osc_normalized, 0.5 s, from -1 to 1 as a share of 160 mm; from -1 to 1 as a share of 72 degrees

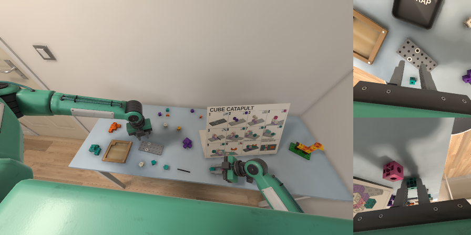R 368 -159 797, 13 67 -73, -99 16 -3, 19. L 468 225 892, 1 1 -100, 38 -92 0, 32. Base. Head 6 50. Camera 130 8 1487, 64 7 -77, 11 -99 0

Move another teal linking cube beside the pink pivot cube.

[0.002, 0.000, -0.002, 0.000, 0.000, 0.000, 0.39, 0.000, 0.000, 0.000, 0.000, 0.000, 0.000, 0.25, 0.000, 0.000, 0.000, 0.000, 0.000]
